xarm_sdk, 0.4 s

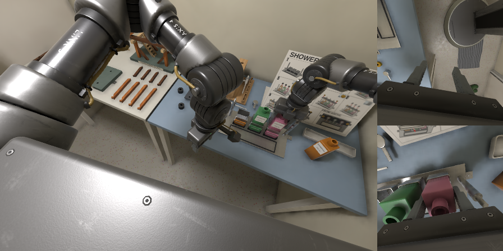R 607 -265 89, 0 0 -100, -15 -99 0, 59. L 351 41 192, 0 1 -100, -88 47 0, 60. Base. Camera 116 20 681, 50 15 -85, 29 -96 0
right.set_servo_cartesian([607.2, -264.8, 88.8, -180.0, 0.0, -8.9])
right.set_gripper_position(453)
left.set_servo_cartesian([350.6, 40.7, 191.7, 179.8, 0.6, -117.9])
left.set_gripper_position(460)
base.move(0.0, 0.0, 0.0)

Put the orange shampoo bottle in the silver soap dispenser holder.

right.set_servo_cartesian([606.5, -265.3, 103.4, -180.0, -0.1, -8.9])
right.set_gripper_position(507)
left.set_servo_cartesian([350.6, 40.9, 191.8, 179.8, 0.6, -117.9])
